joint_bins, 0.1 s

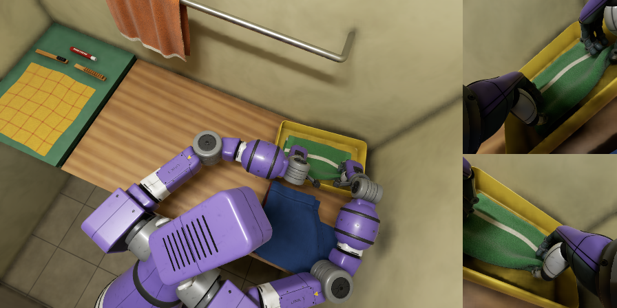R joints 115 43 -65 66 75 -66 1, 708 -269 50, -1 0 -100, 95 32 0, 27, tips 15 26 124, 21 67 125, 4 68 125, -13 68 122. L joints 126 -2 -85 69 51 -91 85, 628 -100 50, 0 0 -100, -97 -26 0, 26, tips 15 -26 124, 21 -67 125, 4 -68 125, -13 -68 122. Torso joints 258. Base. Camera 210 -58 987, 28 17 -94, 64 -77 5

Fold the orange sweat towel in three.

131 127 128 128 126 125 130 70 128 128 128 128 128 128 128 128 128 128 128 128 130 129 130 128 129 127 125 70 128 128 128 128 128 128 128 128 128 128 128 128 128 128 128 128
